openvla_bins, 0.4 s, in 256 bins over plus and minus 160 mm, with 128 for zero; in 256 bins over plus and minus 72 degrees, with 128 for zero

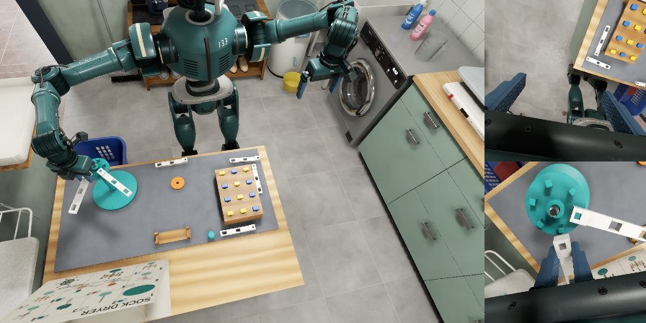R -526 55 865, -7 49 87, 99 10 2, 19. L 243 -230 846, -7 48 87, -96 21 -20, 110. Base. Camera 1070, 7 -49 -87

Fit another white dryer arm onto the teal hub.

128 127 131 128 128 128 0 128 128 128 128 128 128 255 128 128 128
